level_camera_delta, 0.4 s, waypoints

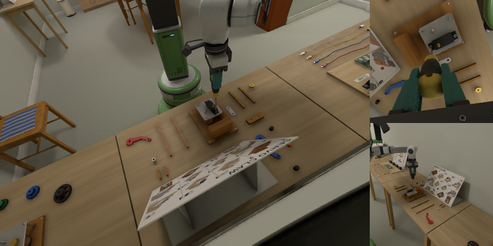R 47 409 459, -1 100 0, -16 0 99, 31. Base. Camera 648, -13 81 57, 99 15 0

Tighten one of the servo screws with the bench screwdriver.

R501502501499612499491 B500500500
